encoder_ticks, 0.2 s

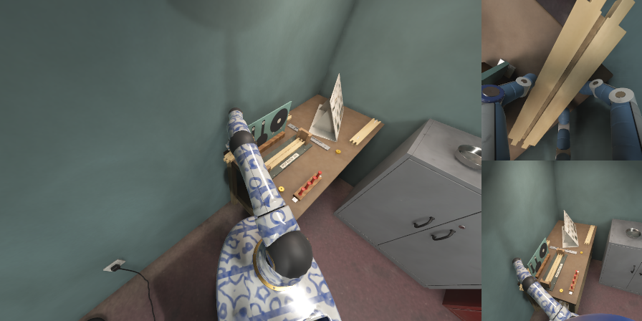R joints -9 75 -27 43 28 67 -48, 700 3 30, 0 0 -100, 79 61 0, 57, tips 0 -46 147, 25 19 145, -26 19 145. Torso joints 520. Base. Camera 14 134 778, 61 -14 -78, -22 -97 0
1940,2896,1745,2536,2369,2810,1507,57,0,-46,147,25,19,145,-26,19,145,520,0,0,2048

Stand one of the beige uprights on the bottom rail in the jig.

1927,2878,1709,2541,2397,2835,1497,43,0,-26,143,19,5,142,-22,8,143,521,0,0,2048
